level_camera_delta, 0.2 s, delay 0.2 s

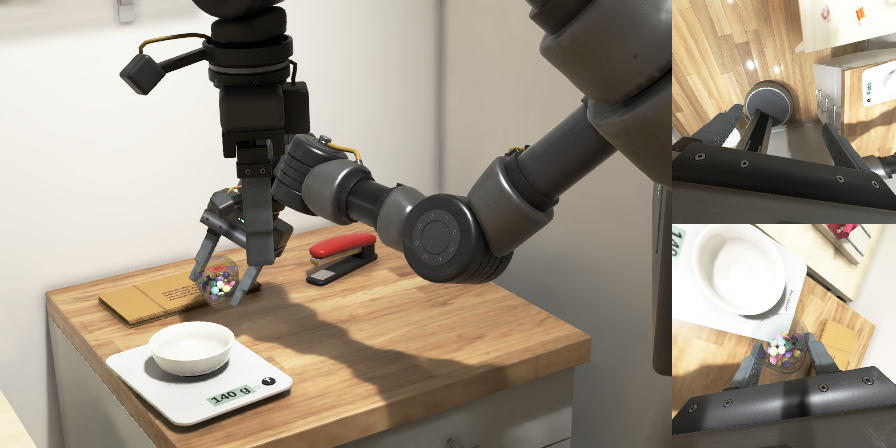R -177 611 1398, -46 89 -1, -84 -43 34, 56. L -72 321 859, 0 100 0, -9 0 100, 110. Camera 1573, -1 35 94, 100 3 0

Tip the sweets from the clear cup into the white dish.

R461501475509468486497 L500500500
